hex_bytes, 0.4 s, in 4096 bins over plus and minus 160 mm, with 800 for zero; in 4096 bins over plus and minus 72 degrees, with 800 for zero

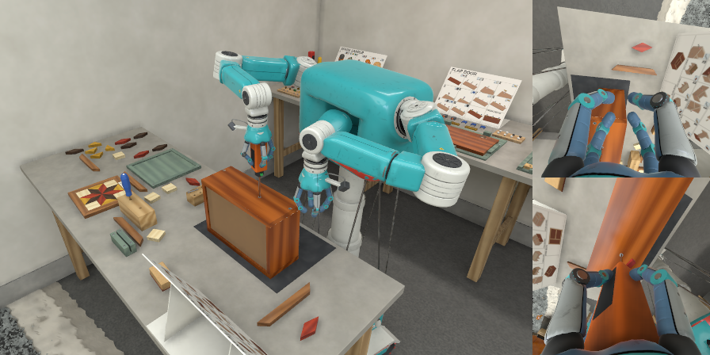R -34 586 1055, 0 100 0, 92 0 39, 35, tips 0 -23 122, 24 0 122, 0 25 123, -24 0 122. L 117 616 837, -1 100 -1, 8 -1 -100, 30, tips 0 22 123, 21 0 123, 0 -21 123, -21 0 123. Base. Camera 967, -1 52 85, 100 2 0

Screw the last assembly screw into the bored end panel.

8017F77A580180279ED798008008008008008008008008008008008007FD802801800800800C40800800800800800800800800800800800800800800800
